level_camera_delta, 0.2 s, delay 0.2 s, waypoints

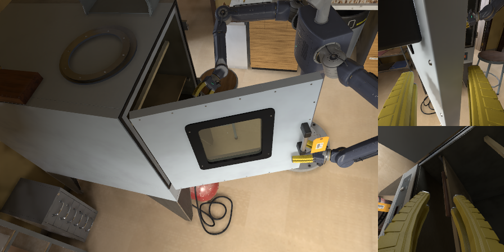R -223 1402 1137, -68 24 -69, -56 -77 29, 47. L 289 1463 755, -92 14 37, 38 0 93, 98. Camera 2451, -17 82 55, 98 20 0

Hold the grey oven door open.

R447504482525512508499 L499499499500500500444
